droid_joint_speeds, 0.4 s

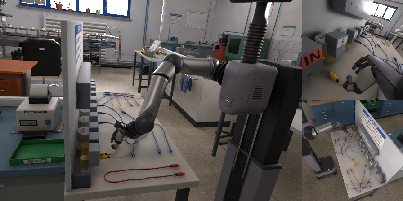R joints 101 -8 35 70 83 73 2, 592 -33 883, 53 0 -85, 0 -100 0, 12, tips 14 22 90, 14 57 91, 6 37 63, -8 34 55. Torso joints 818. Base. Camera 685 727 1352, -29 -90 -32, -96 27 10

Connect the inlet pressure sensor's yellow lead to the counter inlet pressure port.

[-0.37, -0.16, -0.03, -0.66, 0.00, -0.04, -0.28, 0.85, 0.000, 0.000, 0.000, 0.000, 0.000, 0.000, 0.000, 0.000, 0.000, 0.000, 0.000, 0.000, 0.000, 0.000, 0.000, 0.000]
